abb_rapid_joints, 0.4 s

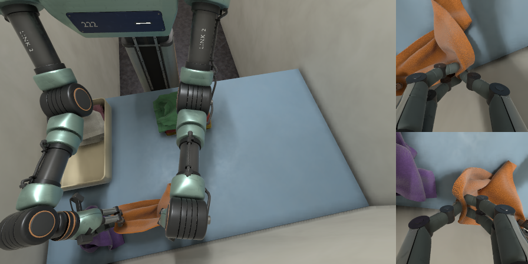R joints 36 -12 68 9 -101 -112, 597 -62 137, 1 32 -95, -52 81 27, 0, tips 0 -7 142, 12 10 145, -12 10 145. L joints 35 -9 73 4 -103 -110, 607 116 146, 8 -21 -97, 44 88 -15, 0, tips 0 4 144, 12 -12 144, -12 -7 148. Torso joints 756. Base. Camera 581 188 760, -40 1 -92, 3 100 0
T_ROB_R: MoveAbsJ [36.3,-12.5,67.8,8.5,-101.4,-112.3], vmax, fine, tool0;
T_ROB_R: g_MoveTo 0.1;
T_ROB_R: Set_thumb [0.0,-7.2,141.6];
T_ROB_R: Set_index [11.5,10.1,145.0];
T_ROB_R: Set_middle [-11.5,9.9,145.3];
T_ROB_L: MoveAbsJ [35.1,-9.5,73.3,4.1,-102.7,-109.8], vmax, fine, tool0;
T_ROB_L: g_MoveTo 0.0;
T_ROB_L: Set_thumb [0.0,3.9,144.2];
T_ROB_L: Set_index [11.5,-11.9,143.9];
T_ROB_L: Set_middle [-11.5,-6.9,147.6];
Set_torso [755.5];
Set_base [0.0,0.0,0.0];

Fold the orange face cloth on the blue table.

T_ROB_R: MoveAbsJ [36.4,-12.4,67.6,8.6,-101.3,-112.3], vmax, fine, tool0;
T_ROB_R: g_MoveTo 0.0;
T_ROB_R: Set_thumb [0.0,12.5,130.3];
T_ROB_R: Set_index [11.5,-9.0,135.6];
T_ROB_R: Set_middle [-11.5,-9.7,135.9];
T_ROB_L: MoveAbsJ [35.1,-9.4,73.4,4.2,-102.8,-109.9], vmax, fine, tool0;
T_ROB_L: Set_thumb [0.0,-22.4,126.5];
T_ROB_L: Set_index [11.5,3.7,137.1];
T_ROB_L: Set_middle [-11.5,19.6,133.0];
Set_base [-0.1,0.0,0.0];
